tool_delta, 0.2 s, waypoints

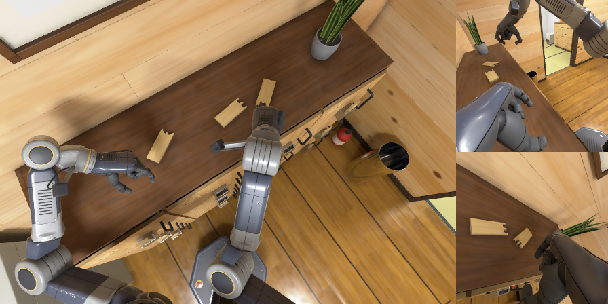R 108 641 259, 24 97 9, 5 -10 99, 32, tips 15 15 109, 15 80 110, 6 44 74, -10 40 65, -21 39 58. L -242 679 108, 28 88 -39, -91 10 -41, 38, tips 15 -11 124, 15 -83 125, 6 -43 74, -10 -40 66, -22 -39 59. Camera 2035, 1 96 29, 100 -1 0

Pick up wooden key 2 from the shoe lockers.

R520520507496497483502t500499500i500501500m500500500r500500502l500500500 L506509513499503517499t500500500i500500500m500500500l500500500
